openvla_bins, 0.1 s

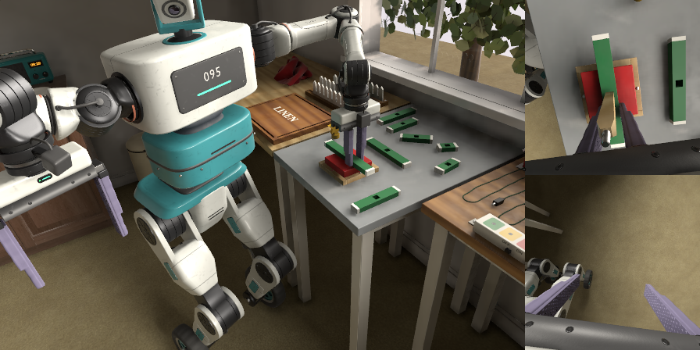R -289 121 601, 11 82 55, -69 46 -55, 128. L 268 -46 1100, 11 82 55, 90 -33 30, 27. Base. Camera 653, -11 -82 -55

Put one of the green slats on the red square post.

128 128 128 128 128 128 255 128 128 128 128 128 128 100 128 128 128
